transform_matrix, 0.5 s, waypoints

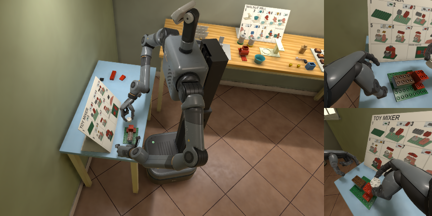R 360 5 110, -14 60 -79, 99 10 -10, 14, tips 16 25 123, 25 66 125, 6 45 63, -14 42 56. L 401 184 65, -16 -62 -76, -99 12 12, 45, tips 17 -4 122, 27 -88 123, 6 -44 75, -13 -40 67. Base. Camera 399 868 1328, -18 -59 -79, -98 20 7
right matrix: -0.021 0.990 -0.137 0.360 0.791 0.100 0.603 0.005 0.611 -0.096 -0.786 0.110; gripper: 0.014; thumb: 0.016 0.025 0.123; index: 0.025 0.066 0.125; middle: 0.006 0.045 0.063; ring: -0.014 0.042 0.056
left matrix: -0.016 -0.986 -0.164 0.401 -0.773 0.116 -0.623 0.184 0.634 0.117 -0.765 0.065; gripper: 0.045; thumb: 0.017 -0.004 0.122; index: 0.027 -0.088 0.123; middle: 0.006 -0.044 0.075; ring: -0.013 -0.040 0.067
base: 0.000 0.000 0.000

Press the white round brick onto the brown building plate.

right matrix: -0.054 0.985 -0.161 0.367 0.788 0.142 0.599 0.097 0.613 -0.095 -0.785 0.085; gripper: 0.000; thumb: 0.019 0.040 0.119; index: 0.024 0.051 0.120; ring: -0.013 0.043 0.056
left matrix: -0.016 -0.986 -0.164 0.401 -0.773 0.116 -0.624 0.185 0.635 0.117 -0.764 0.065; ring: -0.013 -0.040 0.066
